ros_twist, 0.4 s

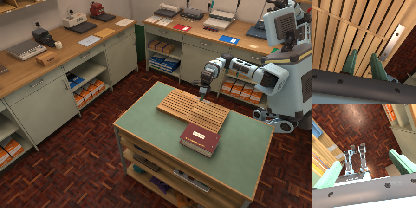R 381 -203 434, 0 0 -100, 0 -100 0, 110. L 326 603 123, -1 1 -100, 52 -86 -1, 31. Base. Camera -406 1572 1166, 59 -43 -69, -59 -81 0

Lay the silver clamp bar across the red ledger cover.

right_twist: {linear: {x: 0.000, y: 0.000, z: 0.000}, angular: {x: 0.00, y: 0.00, z: 0.00}}
right_gripper: {position: 0.110}
left_twist: {linear: {x: 0.000, y: 0.000, z: 0.000}, angular: {x: 0.00, y: 0.00, z: 0.00}}
left_gripper: {position: 0.031}
cmd_vel: {linear: {x: -0.090, y: -0.006}, angular: {z: -0.373}}
